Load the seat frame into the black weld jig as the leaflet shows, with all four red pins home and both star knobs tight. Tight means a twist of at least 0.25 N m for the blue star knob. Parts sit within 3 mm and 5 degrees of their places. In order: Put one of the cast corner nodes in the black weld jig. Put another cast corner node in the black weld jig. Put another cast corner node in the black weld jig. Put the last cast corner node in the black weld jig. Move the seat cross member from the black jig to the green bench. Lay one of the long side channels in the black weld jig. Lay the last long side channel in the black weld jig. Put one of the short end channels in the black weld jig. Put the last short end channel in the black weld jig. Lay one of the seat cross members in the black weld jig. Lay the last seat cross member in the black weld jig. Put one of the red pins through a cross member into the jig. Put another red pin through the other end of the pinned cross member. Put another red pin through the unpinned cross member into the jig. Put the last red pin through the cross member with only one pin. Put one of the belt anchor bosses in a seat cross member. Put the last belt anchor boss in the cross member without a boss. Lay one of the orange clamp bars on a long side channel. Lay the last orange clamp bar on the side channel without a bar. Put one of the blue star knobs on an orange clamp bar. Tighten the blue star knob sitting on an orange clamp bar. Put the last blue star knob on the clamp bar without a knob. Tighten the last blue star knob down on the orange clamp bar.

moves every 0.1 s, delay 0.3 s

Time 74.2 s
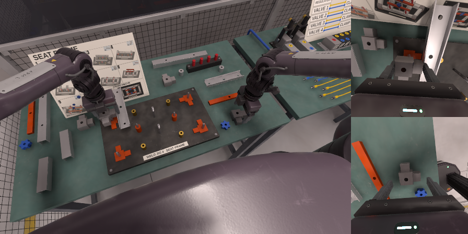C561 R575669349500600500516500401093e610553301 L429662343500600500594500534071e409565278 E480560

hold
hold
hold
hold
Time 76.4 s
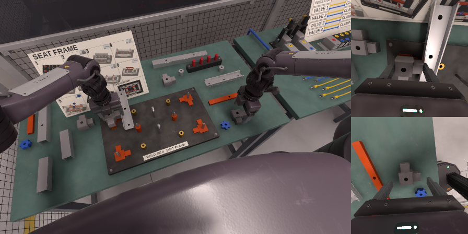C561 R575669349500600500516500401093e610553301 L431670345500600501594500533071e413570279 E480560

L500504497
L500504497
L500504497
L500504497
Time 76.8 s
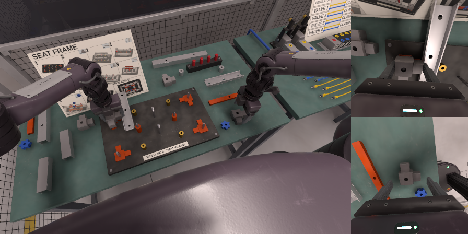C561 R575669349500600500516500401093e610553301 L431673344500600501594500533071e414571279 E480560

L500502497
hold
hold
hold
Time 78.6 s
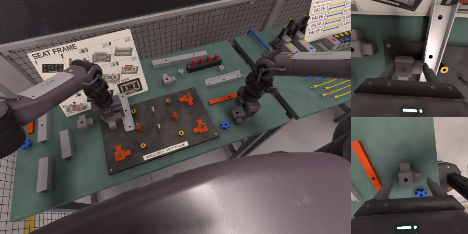C560 R575674349500600500516500401093e609554302 L431674345500600500594500533072e415572279 E480560

R499514498500500500460
R500506499500500500460
R500501499500500500460 L500499498
hold
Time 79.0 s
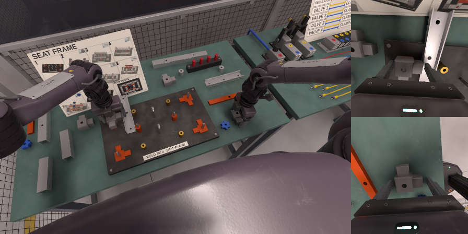C561 R575681349500600500516500401093e606559305 L431674345500600500594500533084e415572279 E480560

hold
R500499498500500500460
R499499498500500500460
R499499498500500500490
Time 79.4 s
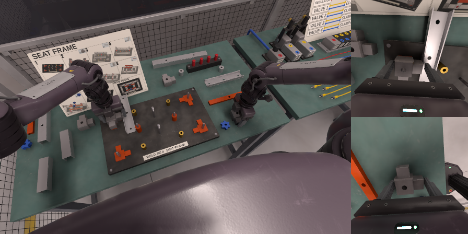C560 R575682349500600500516500401069e606559305 L431674345500600500594500533084e415572279 E480560

R499497498500500500490 L500498498
R499491499500500500490 L500491497
R498484500501501500500 L499483497
R493480502501504500500 L499476497
R487479504500509499500 L499473497500498500500
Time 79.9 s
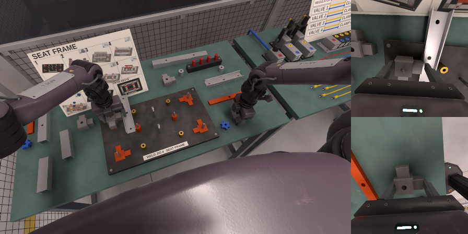C561 R575681349500600499516499401069e606559304 L431674345500600500594500533084e414571279 E480560

R476479509500515499500 L496479494500494500500
R466480513500521500500 L492488490500489500500
R460481515500525500500 L487495484500481500500
R456482517500528500500 L484498479500475500500
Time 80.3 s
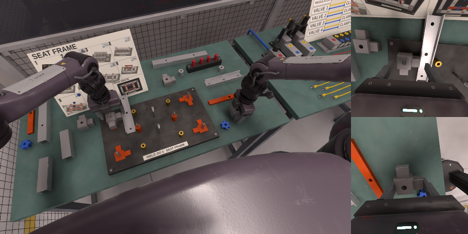C560 R571674351500600500506500400069e606557305 L430664344500600501593500536084e408566278 E480560

R454484518500530500500e468502525 L482500476500471499500
R454486517500530500500 L480501474500468499500
R454487518501530499500 L480502473499467500500
R453489518501530500500 L480503474499467500500
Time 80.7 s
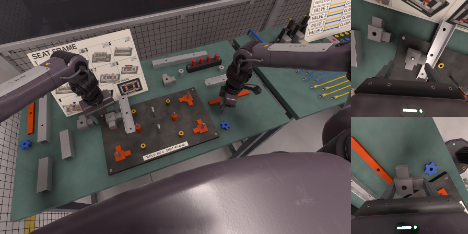C561 R553666358500600499467499406069e596558314 L425662337500600501578500563084e399567270 E480560

R453491518500530500500 L480504474500467500500
R455493517500529500500 L480505474500466500500
R460496515501526500500 L480506474500467500500
R467499512501522500500 L480507474500468500500e488503479
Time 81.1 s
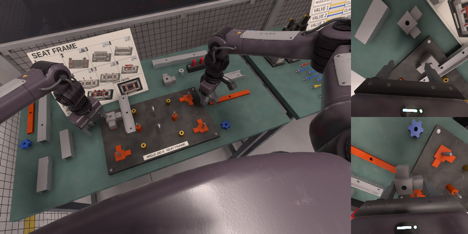C561 R533661367500600500428500430069e580560322 L416663327500600500538500592084e390570260 E480560

R478503508501515500500 L483507477500471500500
R487505504500509500500 L486508480500475500500
R495503502500504500500 L490508485500482500500
L494507491500488500500
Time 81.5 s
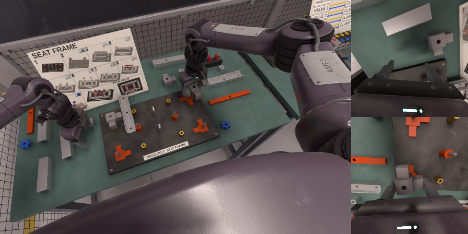C561 R517661373500600500408500461069e565564326 L408666316500600500489500599084e384572249 E480560

L498505495500494500500
hold
hold
hold
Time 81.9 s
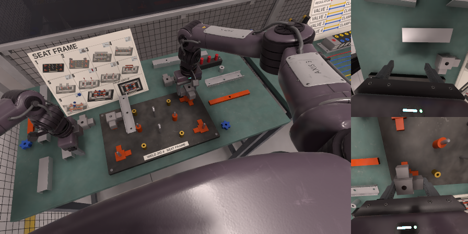C560 R514663375500600500406500466069e563565326 L404670311500600500465500594084e383574245 E480560

hold
R501498498500501500500
R502498498
R502498498500500500500
hold
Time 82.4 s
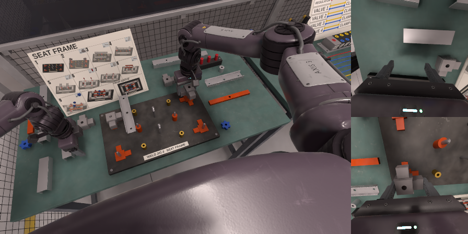C560 R514663375500600500406500467069e563565326 L404670311500600500465500594084e383574245 E480560

hold
L500499498
R500499499
R500501499
R500502498
R500503498
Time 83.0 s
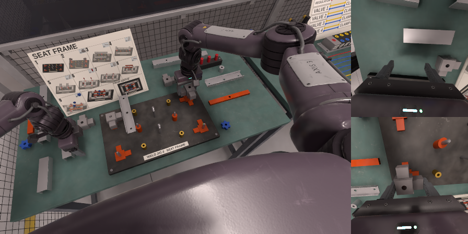C561 R515663375500600500406500466069e563565326 L404670311500600500465500594084e383574245 E480560

R501503499
R501504499
R500503499
R500503498
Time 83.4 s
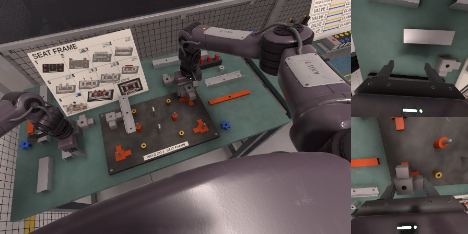C560 R514664375500600500406500466069e562566326 L404670311500600500465500594084e383574245 E480560

R501503498
R501504499
R501504499500500501500
R501503499
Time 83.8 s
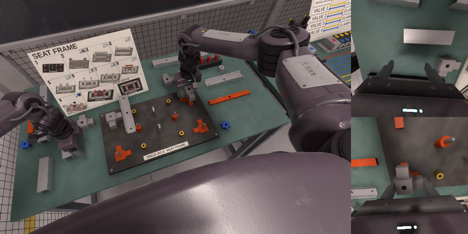C560 R514667375500600500406500466069e561567326 L404670311500600500465500594084e383574245 E480560

R501503499
R500503499
R500503499
R500503499
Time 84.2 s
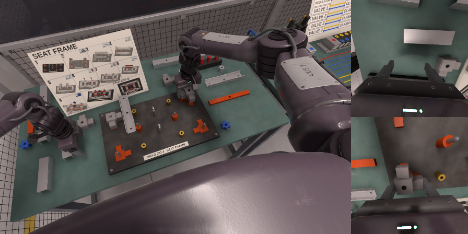C560 R514669375499600500406499466069e561568325 L404670311500600500465500594084e382574245 E480560

R501504499
R501504499
R501504499
R501503499
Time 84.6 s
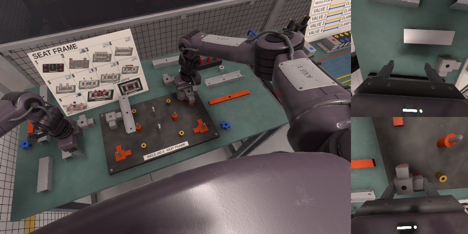C560 R514671375500600500406500466069e560569325 L404670311500600500465500594084e383574245 E480560

R501503499
R500503499
R500504499
R501503499
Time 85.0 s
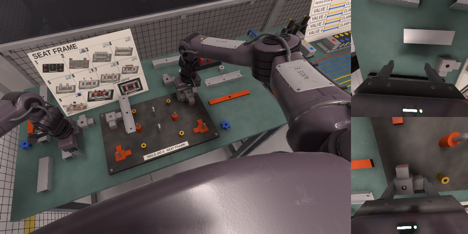C560 R514674375500600500406499466069e559571325 L404670311500600500465500594084e383574245 E480560

R501503499
hold
hold
R501499500
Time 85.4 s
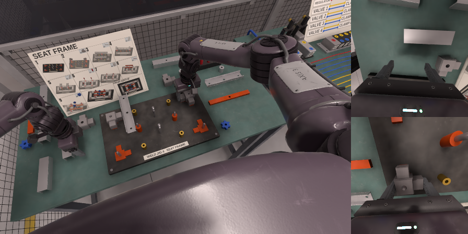C560 R514675375499600500406500466069e558571326 L404670311500600500465500594084e383574245 E480560

hold
hold
hold
R501498499
